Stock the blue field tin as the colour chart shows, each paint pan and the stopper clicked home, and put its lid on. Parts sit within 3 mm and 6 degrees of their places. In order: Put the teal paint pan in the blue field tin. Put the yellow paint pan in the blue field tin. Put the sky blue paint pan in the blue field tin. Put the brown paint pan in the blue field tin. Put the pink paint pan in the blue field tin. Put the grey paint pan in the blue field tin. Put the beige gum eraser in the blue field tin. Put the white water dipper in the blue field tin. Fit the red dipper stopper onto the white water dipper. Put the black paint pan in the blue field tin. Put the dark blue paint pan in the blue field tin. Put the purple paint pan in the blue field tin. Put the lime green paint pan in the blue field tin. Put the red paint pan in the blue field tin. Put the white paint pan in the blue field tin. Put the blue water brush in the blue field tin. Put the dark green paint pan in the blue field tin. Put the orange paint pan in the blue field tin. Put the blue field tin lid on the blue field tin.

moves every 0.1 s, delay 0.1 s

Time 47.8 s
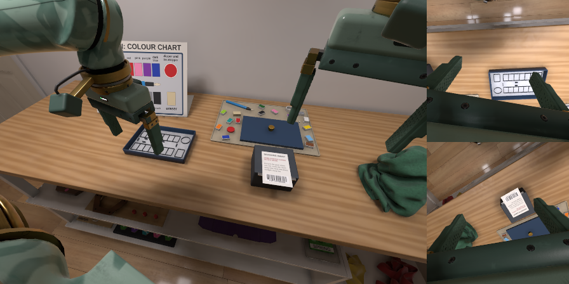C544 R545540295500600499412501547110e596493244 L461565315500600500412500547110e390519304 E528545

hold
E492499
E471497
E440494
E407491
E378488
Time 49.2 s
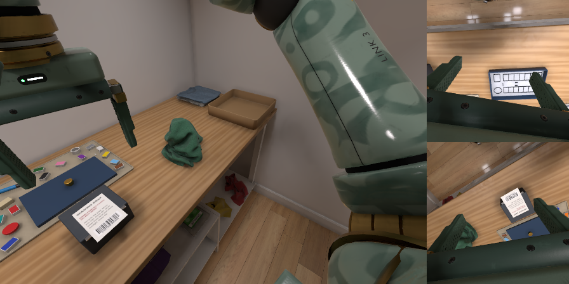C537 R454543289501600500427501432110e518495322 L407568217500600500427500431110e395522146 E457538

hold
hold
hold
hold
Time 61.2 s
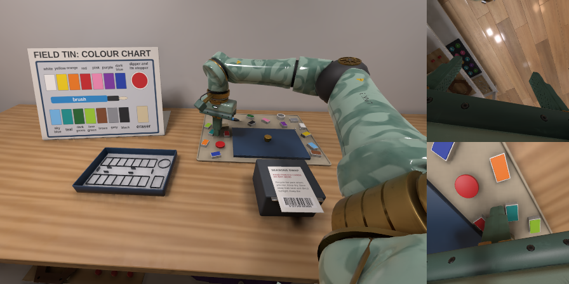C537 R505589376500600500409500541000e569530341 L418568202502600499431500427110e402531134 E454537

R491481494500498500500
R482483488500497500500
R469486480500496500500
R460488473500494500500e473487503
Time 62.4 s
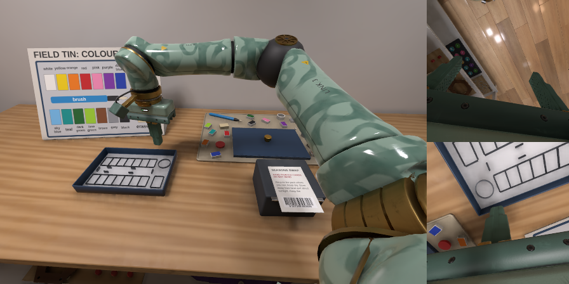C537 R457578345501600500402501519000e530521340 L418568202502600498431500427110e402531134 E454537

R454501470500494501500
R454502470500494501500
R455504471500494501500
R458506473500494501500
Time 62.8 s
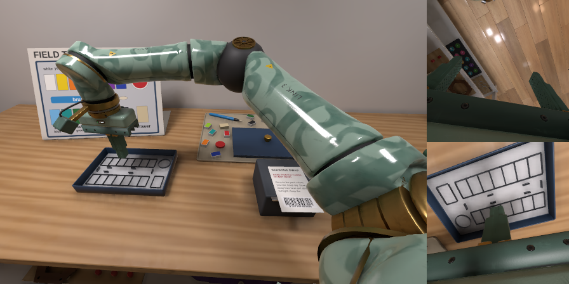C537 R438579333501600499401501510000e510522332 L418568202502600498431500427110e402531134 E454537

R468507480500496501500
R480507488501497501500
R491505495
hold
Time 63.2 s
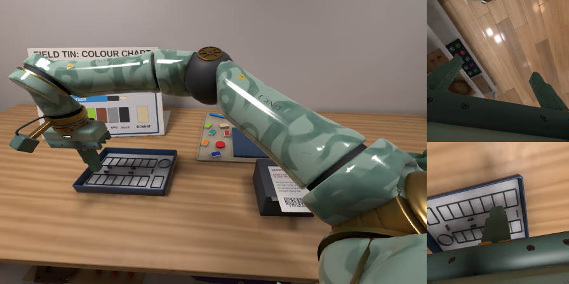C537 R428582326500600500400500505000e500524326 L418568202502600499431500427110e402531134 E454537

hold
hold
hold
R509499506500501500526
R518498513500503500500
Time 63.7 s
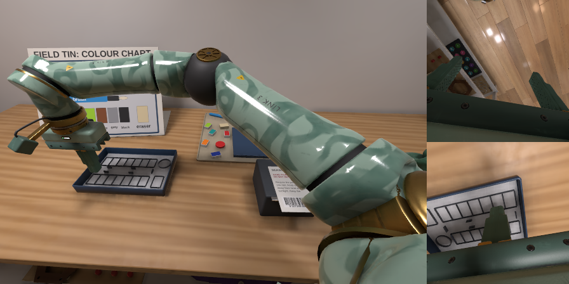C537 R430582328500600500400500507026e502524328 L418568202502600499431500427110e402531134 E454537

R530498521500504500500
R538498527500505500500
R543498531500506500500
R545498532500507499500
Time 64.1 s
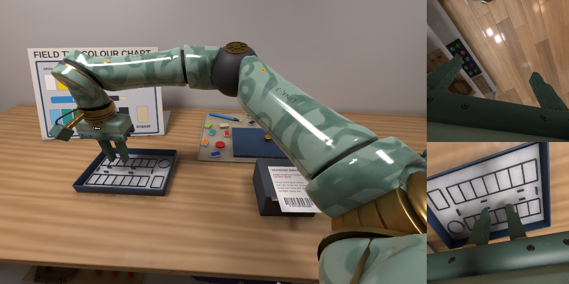C537 R444582338500600500401499513026e517523336 L418568202502600499431500427110e402531134 E454537

R545498532500507499500
R546499532499506499500
R546499533500506500500
R546499533500506500500
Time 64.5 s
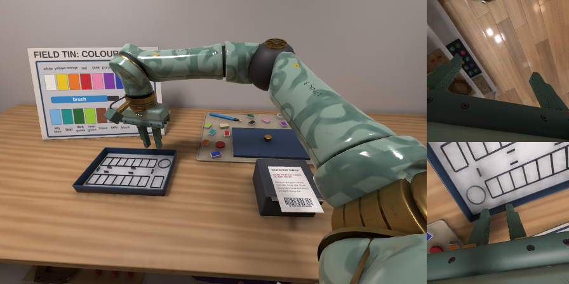C537 R463581352500600500403500523026e535523342 L418568202502600499431500427110e402531134 E454537

R545499532500506499500
R545500532500507499500
R545500532500507499500
R545501532500506499500
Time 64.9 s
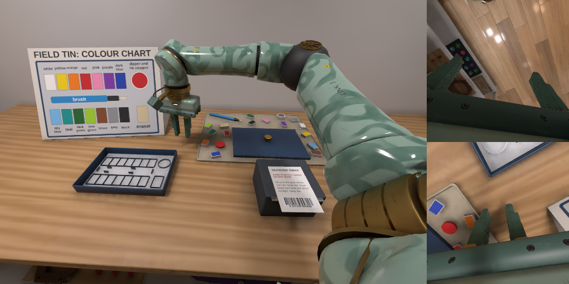C537 R483582366500600500405500532026e552524343 L418568202502600499431500427110e402531134 E454537

R543501531500506499500
R540503529500506499500
R530504522501505500500
R520505514501503500500
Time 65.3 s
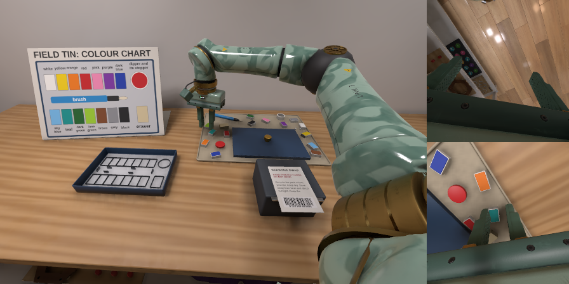C537 R499583378500600500408500540026e562526342 L418568202502600499431500427110e402531134 E454537

R509503507
R503501502
hold
R500499499
hold
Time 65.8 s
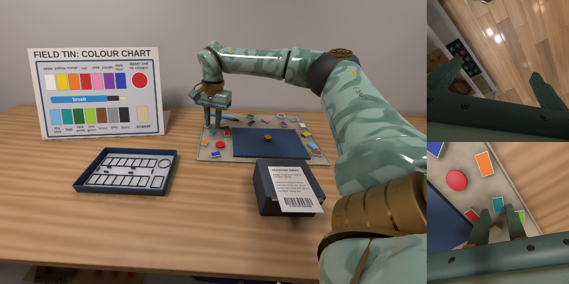C537 R501584380501600500409501541026e563527342 L418568202502600499431500427110e402531134 E454537

hold
R500507500500505500500
R499514500500508499500
R500515499500506499500
R500510499
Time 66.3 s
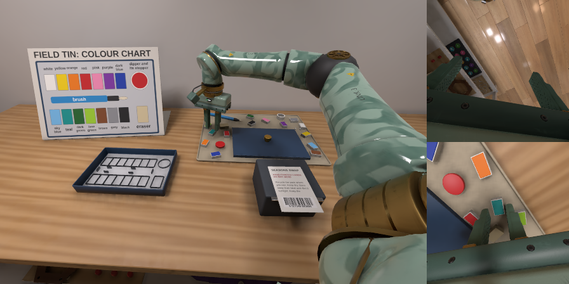C537 R501588380502600500412502547026e563529343 L418568202502600499431500427110e402531134 E454537

R501505499
hold
R500500500
R500499500500500500474
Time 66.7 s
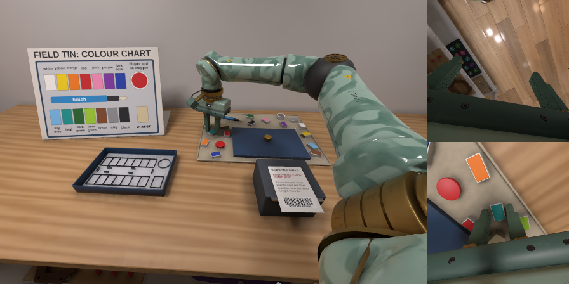C537 R501590380502600500412501548026e563529343 L418568202502600499431500427110e402531134 E454537

hold
hold
hold
R500498500
R500491500
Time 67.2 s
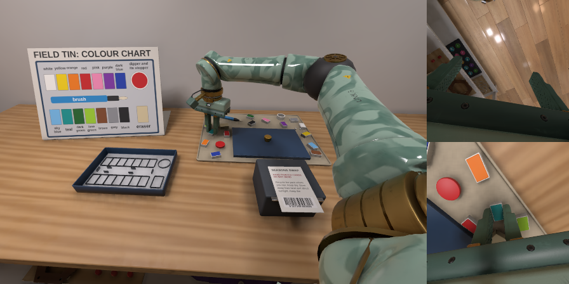C537 R501590380502600500412501548018e563529343 L418568202502600499431500427110e402531134 E454537

R499484498
R493482493500498500500
R483483487500496500500
R471486478500495500500
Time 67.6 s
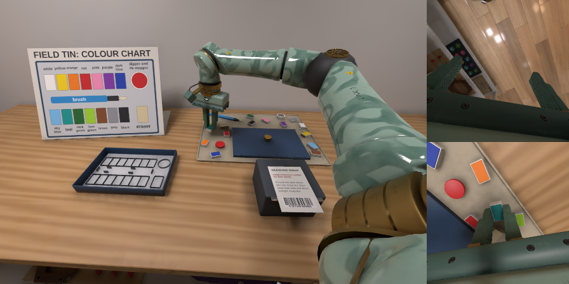C537 R497583377502600500411501546018e561526343 L418568202502600499431500427110e402531134 E454537

R462488471500493500500
R458491468499492500500
R456494467499493500500
R455496467500493501500
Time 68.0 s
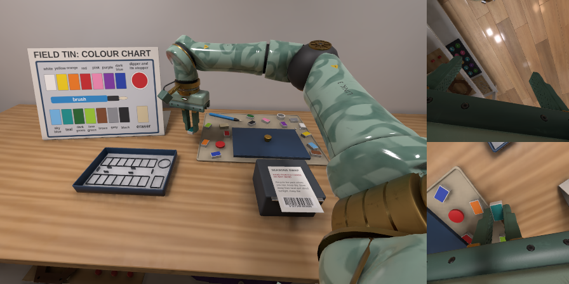C537 R480579364502600500407502536018e548523343 L418568202502600498431500427110e402531134 E454537

R456496468500492501500
R456497467499492501500
R456499467499493500500
R456499467500493500500
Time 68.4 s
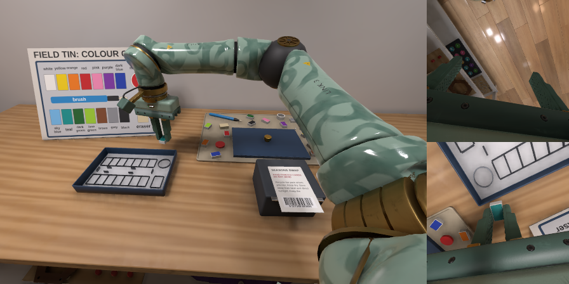C537 R460578350502600500403502525018e531522341 L418568202502600498431500427110e402531134 E454537

R456500468500492501500
R456501468500492501500
R456502468500492501500
R458504469500493501500
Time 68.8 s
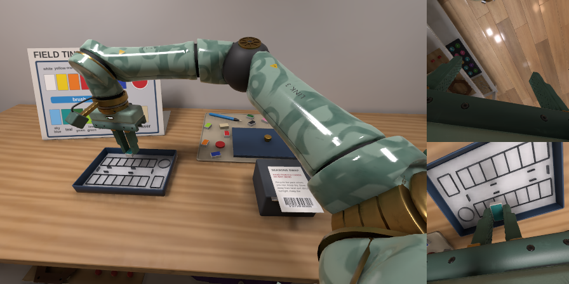C537 R441579336502600500401502514018e513522334 L418568202502600498431500427110e402531134 E454537

R461506471500494501500
R470507479500495501500
R481507487501496501500
R492504494
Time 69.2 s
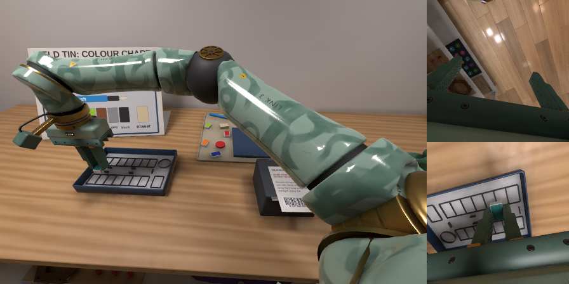C537 R428582327502600500400502506018e500524326 L418568202502600498431500427110e402531134 E454537

hold
hold
hold
R500508500
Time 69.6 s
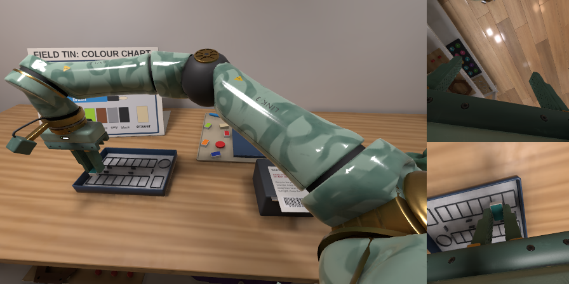C537 R427583326501600500400501506018e500524326 L418568202502600499431500427110e402531134 E454537

R500516499501499500500
R501516499
R501510500501500500500
R501506501
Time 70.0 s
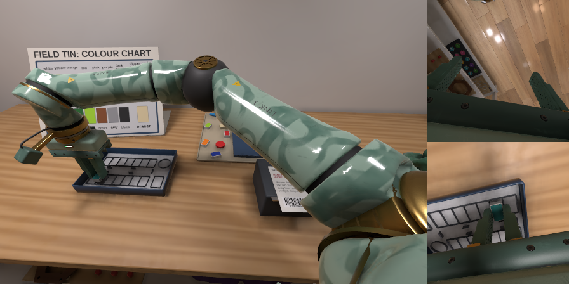C537 R427588326501600502400501505018e499528327 L418568202502600499431500427110e402531134 E454537

R501505501
R501506501
R501507500
R500509500
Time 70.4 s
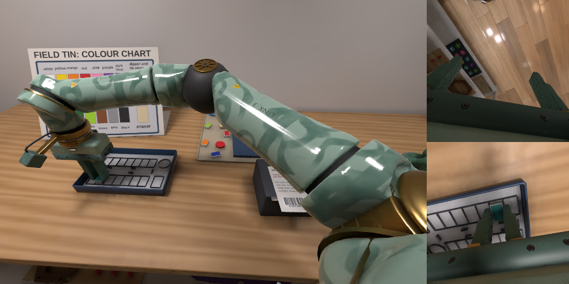C537 R427590327501600502400501505018e499529327 L417568202502600499431500427110e401532135 E454537

hold
R500503500
R500497500
R500495500
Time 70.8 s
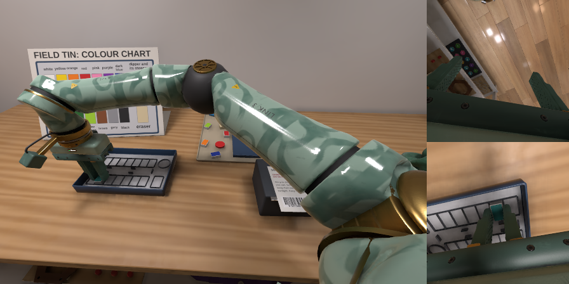C537 R427590326501600501400501505018e499528327 L418568202502600498431500427110e402531134 E454537

R501495500
hold
hold
hold
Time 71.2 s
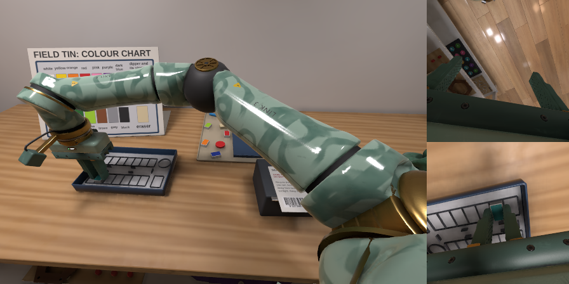C537 R428589327501600501400501505018e500528327 L418568202502600499431500427110e402531134 E454537

R500500500
R501502500500500499510
R501501499500500499504
R501499499
R501491500
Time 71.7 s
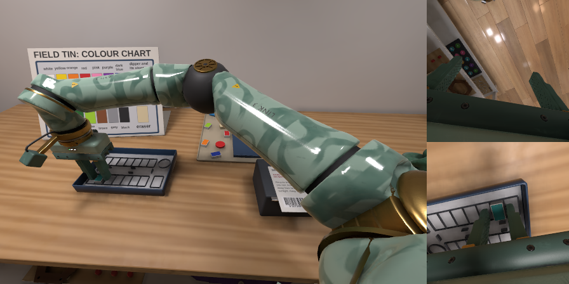C537 R427590326501600501400501505022e499528327 L418568202502600499431500427110e402531134 E454537

R502484500
R506484501500501500500
R513487504500503500504
R526490508500505500500
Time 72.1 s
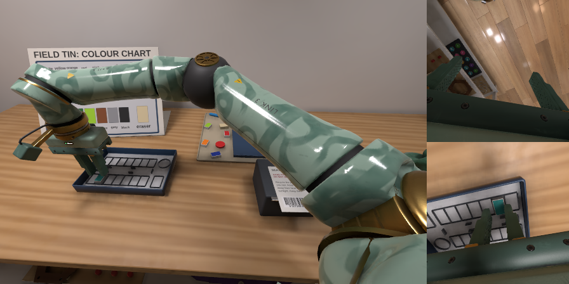C537 R429584327501600502400501506022e502525328 L418568202502600499431500427110e402531134 E454537

R539492512500507500500
R547493514500508500500
R551495516500509500500
R552496516500509499500
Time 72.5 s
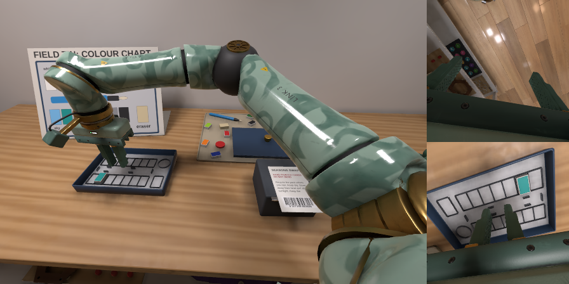C537 R448581333501600502402500519026e521522338 L418568202502600499431500427110e402531134 E454537

R552497516499509499500
R552498516499509499500
R552499516500509499500
R552498516500509500500
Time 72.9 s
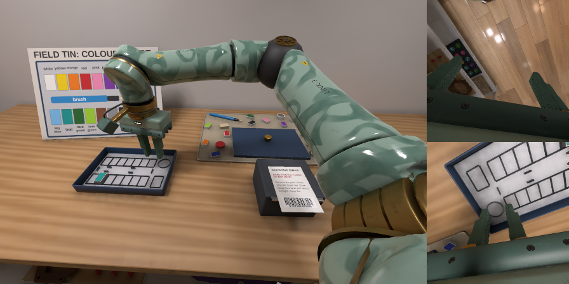C537 R468580339501600501405501530026e543522343 L418568202502600499431500427110e402532134 E454537

R552499516500509500500
R553499517500510499500
R552499517500510499500
R552500516499509499500
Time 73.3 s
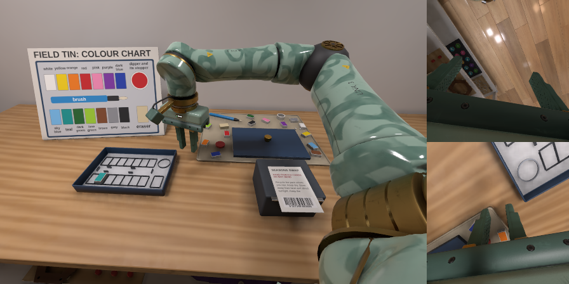C537 R490580347501600501410500543026e565525342 L418568202502600499431500427110e402531134 E454537

R552500516500509499500
R552500516500509499500
R552500516500509499500
R553500517500509499500
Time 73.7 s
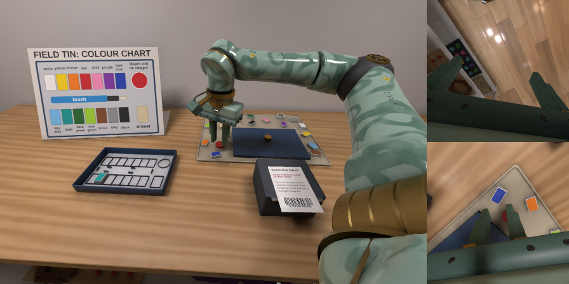C537 R512580353501600500416500554026e584532336 L418568202502600499431500427110e402531134 E454537

R553501517500509499500
R552501517500509499500
R552501517500510499500
R552501516500510499500
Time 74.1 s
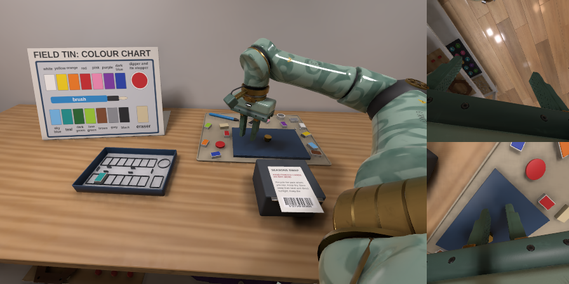C537 R534580360501600500424500565026e598541327 L418568202502600499431500427110e402531134 E454537

R553501516500509499500
R553502517500509499500
R553502517500509499500
R552502516500509499500e516501483
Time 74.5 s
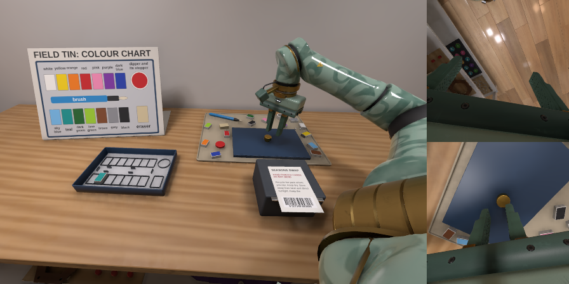C537 R556581367500600499434501575026e607548319 L418568202502600499431500427110e402531134 E454537

R552502516500510499500e514494483 Le501498500
R551503516501509499500e512490485 Le501499500
R546504515501508499500e509490488
R535504511500506499500
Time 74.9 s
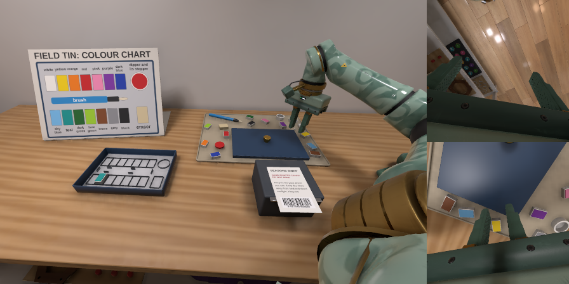C537 R577583374500600500444500583026e612545313 L417569202502600499431500427110e402532134 E454537

R524504508500504499500
R513503504
R504501501501501500500
hold
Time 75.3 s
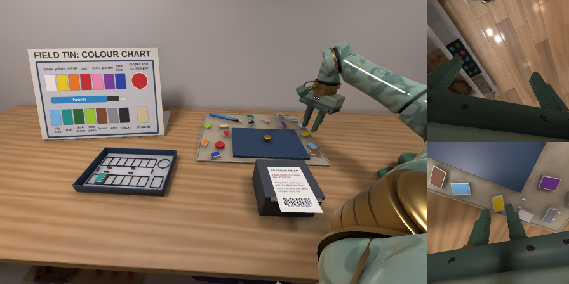C537 R586584377501600499449501586026e612544312 L417569202502600499431500427110e402531134 E454537

hold
R499508500500503499500
R497516499500506499500
R497516500
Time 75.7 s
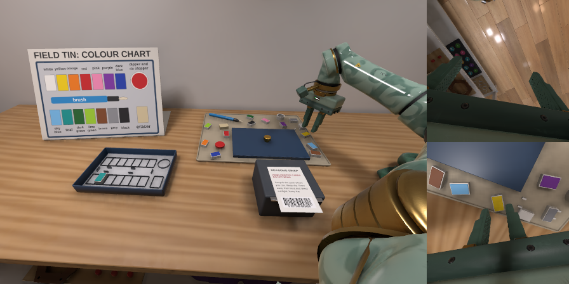C537 R585586377501600500452501587026e613545311 L417569202502600499431500427110e402531134 E454537

R499511500
R500505500501501500500
hold
R500499499500500500500
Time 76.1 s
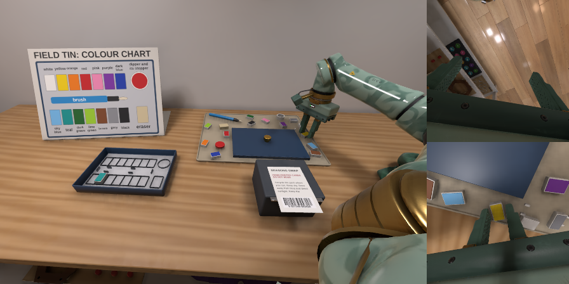C537 R585591377502600500454500589026e613546311 L417569202502600499431500427110e402531134 E454537

R500499499500500500474
R500500500
hold
hold
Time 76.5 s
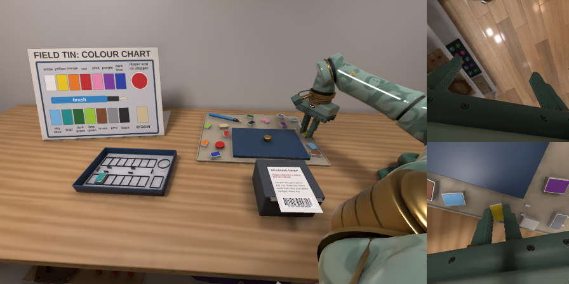C537 R585591377502600500454500589018e613546311 L417569202502600499431500427110e402531134 E454537

R500498500
R500491500500499500500
R499483499
R491481497500498500500
R480483496500495500500
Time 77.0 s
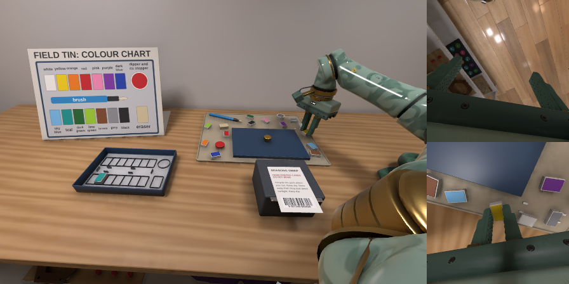C537 R584586377501600501453500589018e612544312 L417569202502600499431500427110e402531134 E454537

R465486494499493500500e492499511
R454490492499491500500e488500516
R449494490500490500500
R447496489500490500500
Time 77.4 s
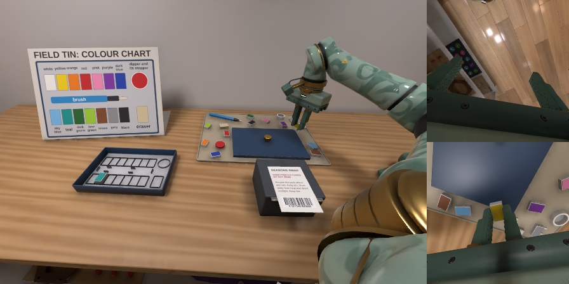C537 R568580374502600500444501583018e608543318 L418568202502600498431500427110e402531134 E454537

R447498489500491500500
R447499489499490501500
R447499488499490501500
R447499488500490501500
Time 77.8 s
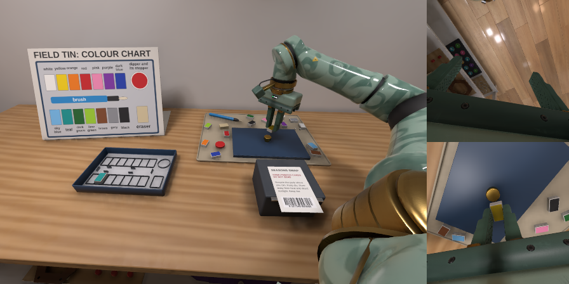C537 R545580369502600500432501573018e599540327 L418568202502600498431500427110e402531134 E454537

R447499488500490501500
R447499489500490501500
R447499489500490500500
R447500488500490500500e460492520
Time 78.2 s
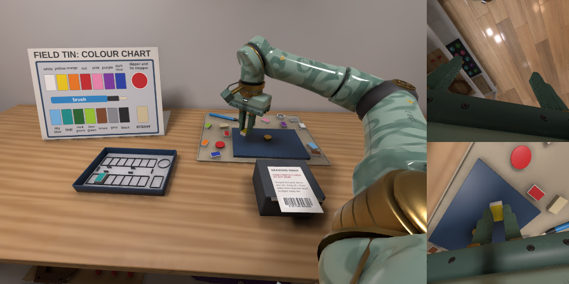C537 R522580364502600501422501562018e584538337 L417568202502600498431500427110e402531134 E454537

R447500488500490501500
R447499488500490501500
R448500489500490501500
R447500488500490501500
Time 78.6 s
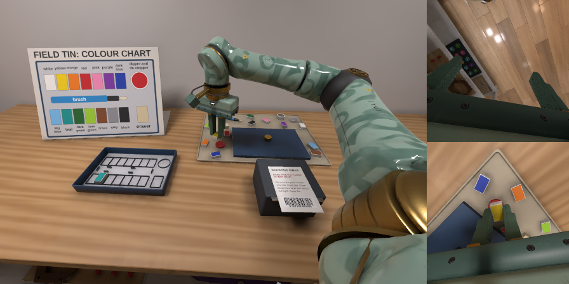C537 R499580359502600501413502550018e565535343 L418568202502600498431500427110e402531134 E454537

R447499488500490501500
R447499488500490501500
R447500489500490501500
R447500489500490501500
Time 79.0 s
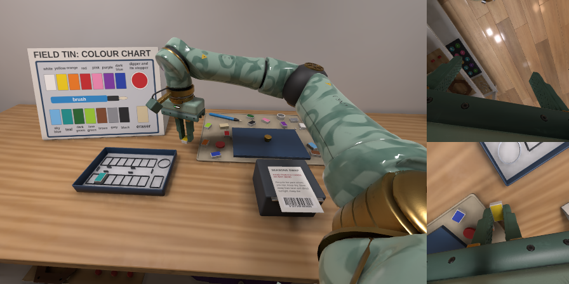C537 R476580354502600500407502537018e544534345 L418568202502600498431500427110e402531134 E454537

R447499488500490500500
R447499488500490500500
R447500489501490501500
R447500489501490501500
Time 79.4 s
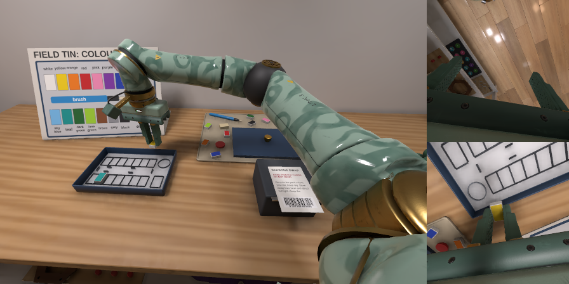C537 R453580349503600500403503522018e521532340 L418568202502600498431500427110e402531134 E454537

R449501490501490501500
R453502491500491501500
R466505494500493501500
R479507497501496501500
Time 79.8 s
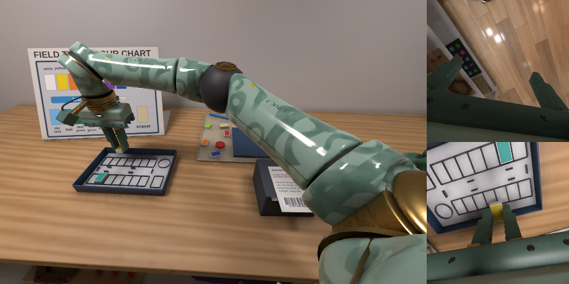C537 R432581344502600500400502508018e501531328 L418568202502600498431500427110e402531134 E454537

R491505499501498501500
hold
hold
hold
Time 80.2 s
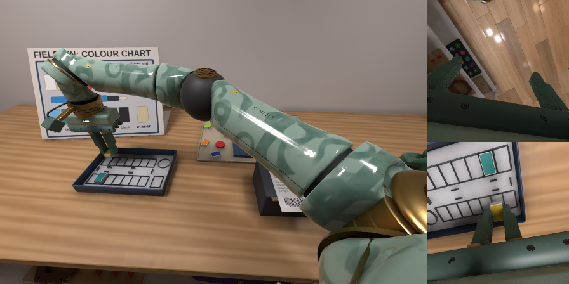C537 R428583343502600501400502506018e498532327 L418568202502600499431500427110e402531134 E454537

hold
R500508500
R500516499
R500516499
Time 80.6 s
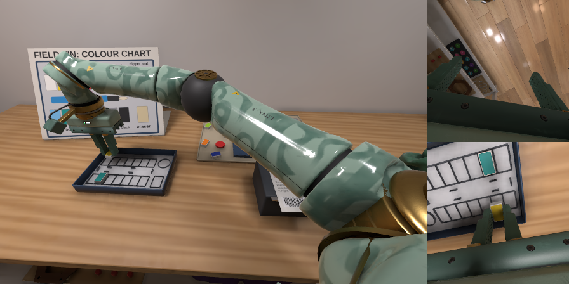C537 R428586343502600501400502506018e498534327 L418568202502600499431500427110e402531134 E454537

R500511500
R501506500
R501504501
R501506501
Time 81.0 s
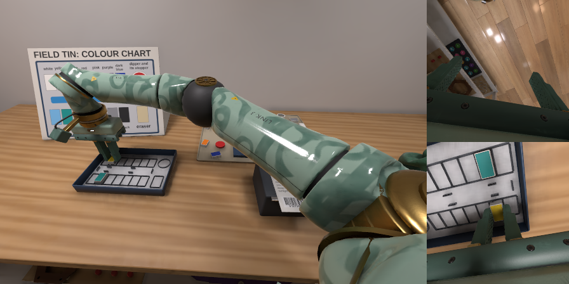C537 R428590344502600501400501506018e498536327 L418568202502600499431500427110e402531134 E454537

R500508500
R501508500
hold
R501502500
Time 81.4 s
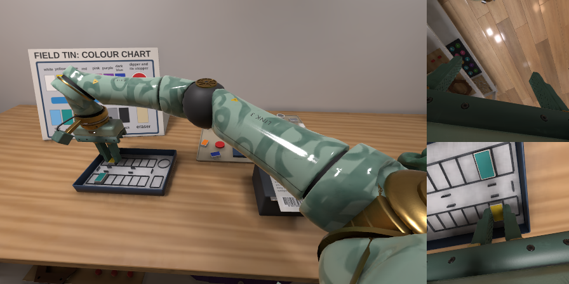C537 R428591344501600501400501506018e498537328 L417568202502600499431500427110e401531135 E454537

R501496500
R500495500
hold
hold
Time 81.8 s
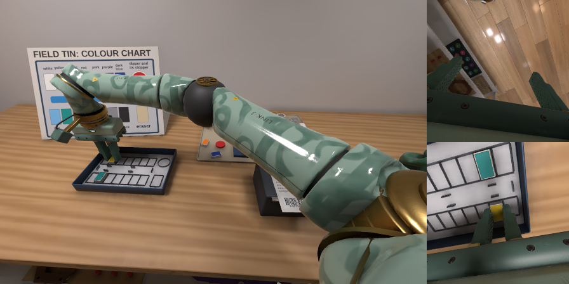C537 R428590344501600501400501506018e499536327 L418568202502600499431500427110e402531134 E454537

hold
hold
R502500499
R502501499500501499510
R501501500500501499504
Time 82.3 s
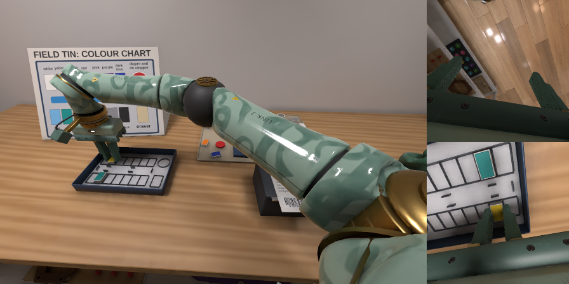C537 R428590344501600501400501506024e499536327 L418568202502600499431500427110e402531134 E454537

R501498499
R501491499
R502484500
R506483500500501500500
